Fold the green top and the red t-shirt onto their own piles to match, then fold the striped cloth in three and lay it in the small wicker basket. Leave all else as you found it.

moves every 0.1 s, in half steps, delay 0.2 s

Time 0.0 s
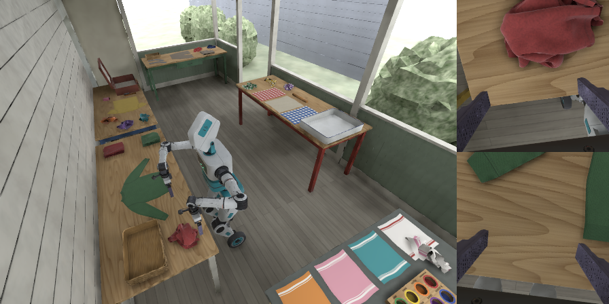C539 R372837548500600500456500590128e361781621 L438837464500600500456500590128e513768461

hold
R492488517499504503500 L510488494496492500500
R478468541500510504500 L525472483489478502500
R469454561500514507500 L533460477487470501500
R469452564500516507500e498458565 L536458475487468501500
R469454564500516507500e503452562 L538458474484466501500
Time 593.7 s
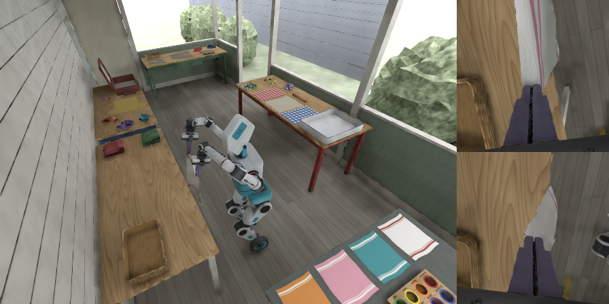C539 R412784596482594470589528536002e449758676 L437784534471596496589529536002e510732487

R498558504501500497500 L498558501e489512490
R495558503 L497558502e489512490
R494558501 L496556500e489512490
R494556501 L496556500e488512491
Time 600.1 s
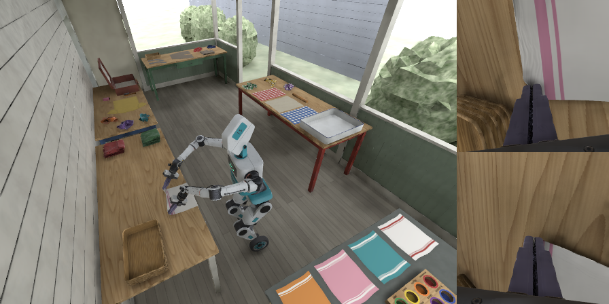C539 R346864576449575457571564528002e430796658 L372864513439577480571564528002e472782491

B529500500
R497504499 B541500499
B551500499
B558500499
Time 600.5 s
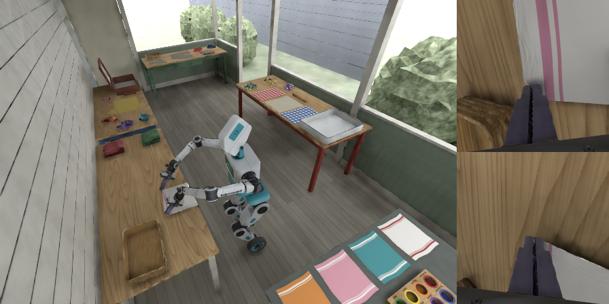C539 R338864573449575457571564528002e424796656 L363864510439576480571565528002e466782489

B562500499
B563500499
B561500499
B557500499
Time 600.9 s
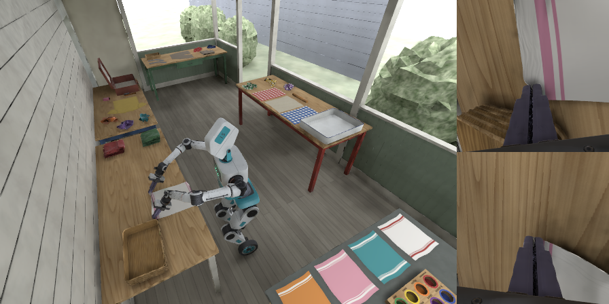C539 R310864565449575458571564528002e395796647 L335864502439577480571564528002e436782479

B550500500
B540500500
B528500500
B515500499
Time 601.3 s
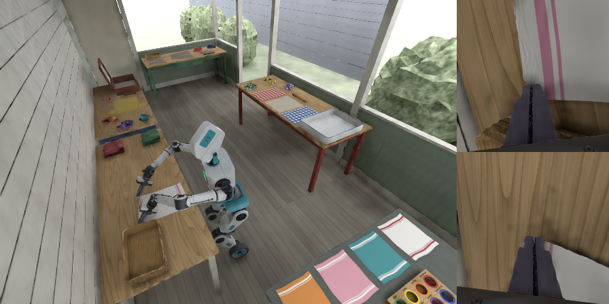C539 R291864558449575458571564528002e377796641 L316864495439577480572564528002e418782474

hold
hold
hold
hold
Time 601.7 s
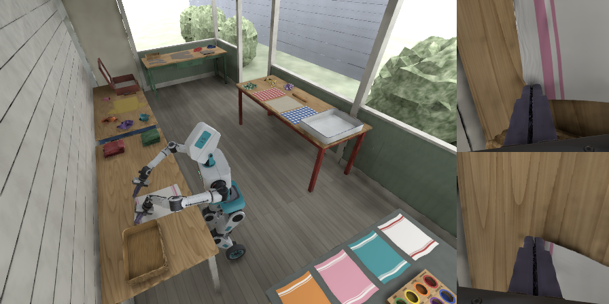C539 R286864557449575458571564528002e370796639 L311864494439577480571564528002e411782471

hold
hold
R504486502 L504486502
R507474503 L509474504
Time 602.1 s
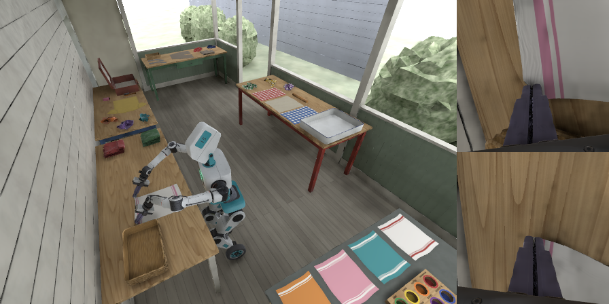C539 R286864557449575458571564528002e370796639 L311864494439576480571564527002e411782471

R513468506 L516468507500498500500
R521468508502500499500 L521470508
R527472514 L531474512501498497500
R534476517 L537476515
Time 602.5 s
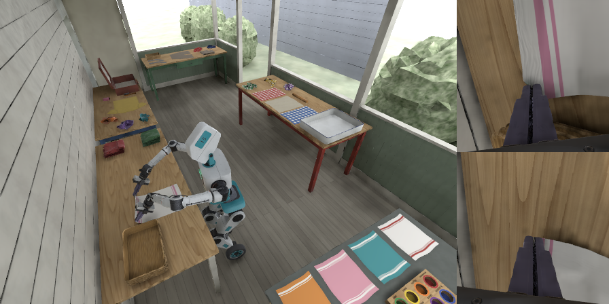C539 R289858558449575458571564528002e371793642 L314858495439576480571564528002e412778469

R540480520500498500500 L544480518
R545482519 L549482519e515468491
R549486522502500499500 L554486523e512468497
R553490526 L559492523501498497500e513472494
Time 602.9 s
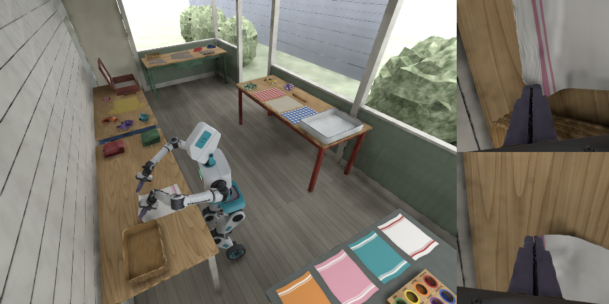C539 R296854562449575458571564529002e374790648 L322854499439577480572564528002e415773467

R556494527 L561496523
R556500527501498497500 L562500525499498498500
R556504527 L563504527
R556506527 L563508527501498497500
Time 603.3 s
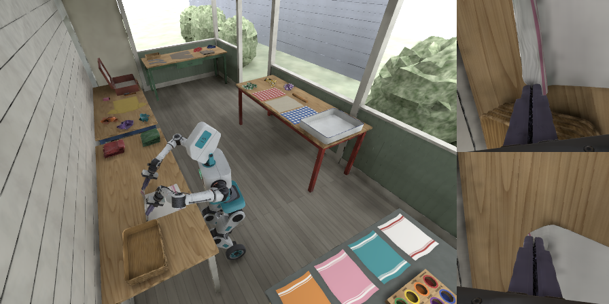C539 R308852567450576459572564529002e379789657 L335852504440577480572563529002e418767465

R558512525 L562512525e503490505
R555516525502500499500 L559516523e499492510
R550520524 L556520522499498498500e495500510
R546522521 L552524520e491504512
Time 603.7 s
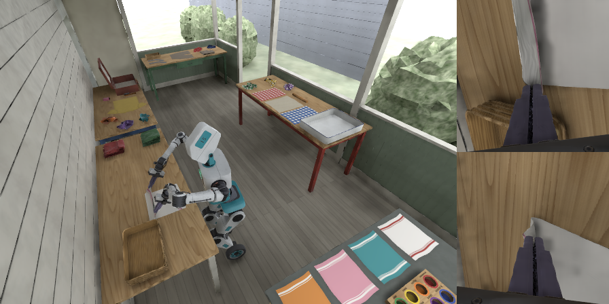C539 R320854572450576458572563530002e386790666 L348854510441578480572563530002e419765465

R541528522502498499500 L546528518e490506513
R538530519 L541530517501498497500
R530532514 L533530512
R522532512502500499500 L527532509499498498500
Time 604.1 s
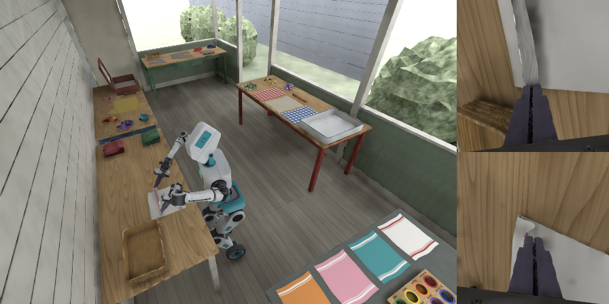C539 R330859577451577459572562531002e391792672 L359859514441578479572562530002e417765468

R514534508 L518534506
R509532506 L511534503499498498500
R502522503 L506522501
hold
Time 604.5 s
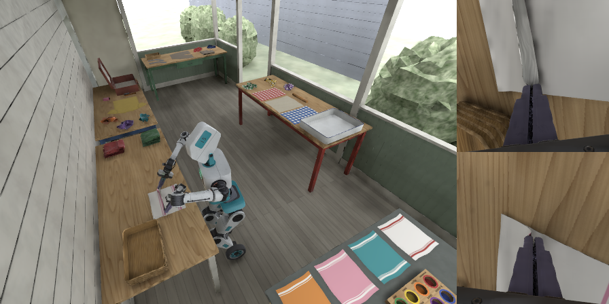C539 R335866579452577459572562532002e394795674 L364867516442579478572562531002e414770470

L501500497
hold
R496498500 L498498497
R485486495 L486486492
R473474491e484482486 L473472486500498500500e507492493
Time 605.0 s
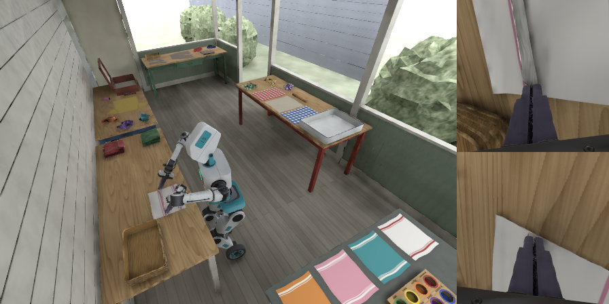C539 R335867579452577459572562531002e394795674 L365868516442579478572562532002e414771471

R467468488 L466466483e514476489
R464468487 L466466483
R467480488 L468478482
R469494488 L472494485
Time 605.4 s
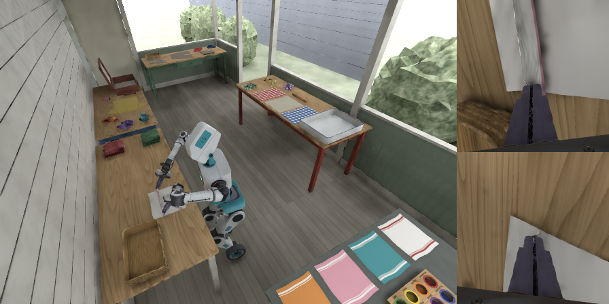C539 R330862576452577459572562532002e391793672 L359862514442579478572562532002e415768469

R486508497 L489508493
R506518506 L508518502
R516522511 L519522507
R519524512 L521522508
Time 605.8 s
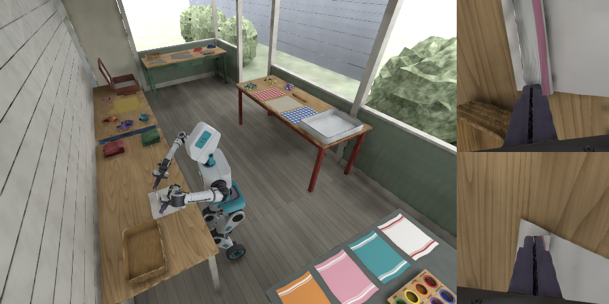C539 R326861575452577459572562532002e388792669 L356861512442579478572562532002e416767468

R518524510 L520522506
R518520510 L518522506
R511514507 L512514504
hold
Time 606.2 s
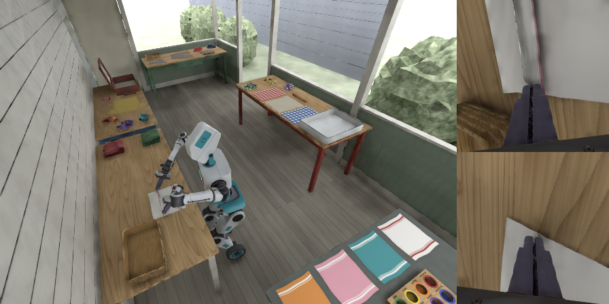C539 R331866577451577459572562531002e391794671 L360866514442579478572562532002e415770469

hold
hold
R505502504503500498500 L506500501501500497500
R512502509504500495500 L514502503501500494500
R516500511503500493500 L517500504501500494500
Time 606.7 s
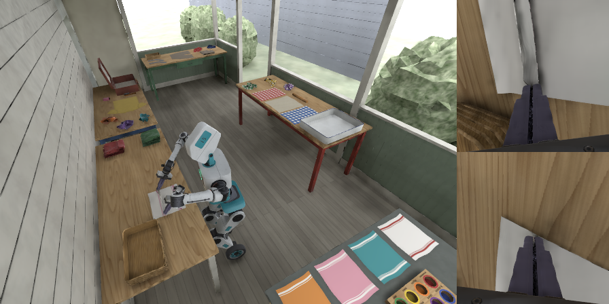C539 R332867577452578459572562532002e391795672 L361867515442579478572562532002e414771470

R518500510501500494500 L516500507501500494500e502492503
R517502508502500496500 L516500507503500493500e502492503
R515502509504500495510 L515502505502498492506
R509502506506502491506 L508502502504498491500
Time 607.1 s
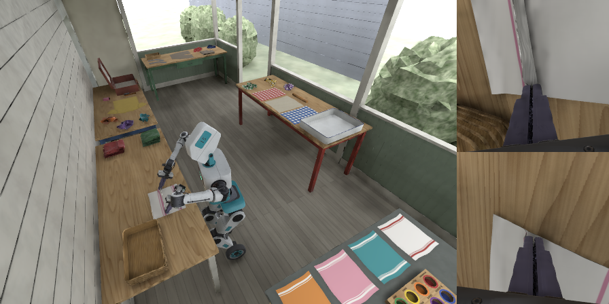C539 R336867579455580460574558533002e393794673 L365868517445581480574558533002e415770469

R502502503510502489509 L503502501504500488509
R497500499513504490500 L501500497506500487500
R498498497513504490515 L498498501506500487506
R501500497513502490500e475480475 L498498501506500487500
